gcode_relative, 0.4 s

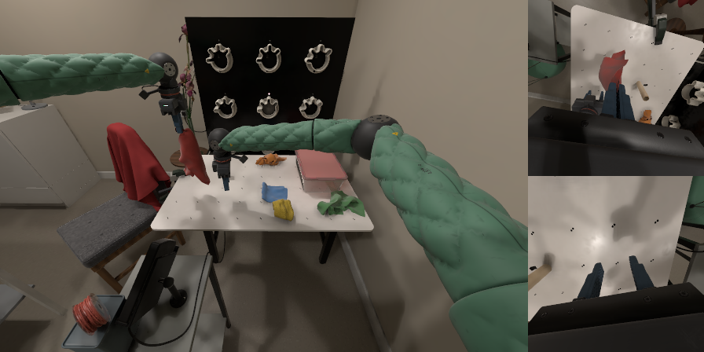R 793 191 111, 0 0 -100, -99 -17 0, 45. L 842 357 338, 0 0 -100, 100 3 0, 3. Base. Head 2 36. Camera 153 8 636, 80 3 -60, 4 -100 0

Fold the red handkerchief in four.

T2 G91 G1 X0.0 Y0.0 Z0.0 A0.0 B0.0 C0.0 S3.2
